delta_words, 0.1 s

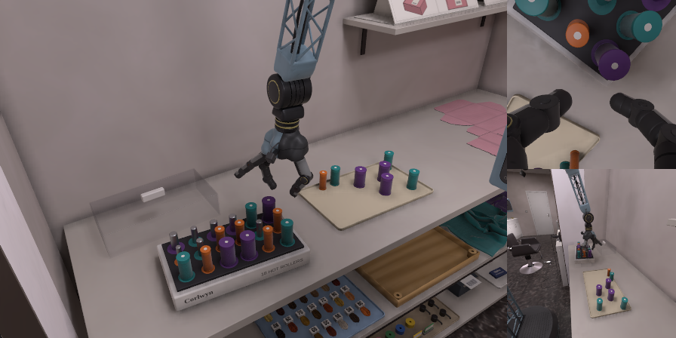R 50 593 886, -6 100 3, -86 -7 51, 41, tips 0 -33 175, 30 125 157, 0 31 178, -30 125 157. Camera 750, -3 52 86, 100 5 0

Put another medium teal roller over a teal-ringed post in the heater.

R right 35 down 4 away 42 tipaway 0 open 1t500500500i500500500m500501500r500501499
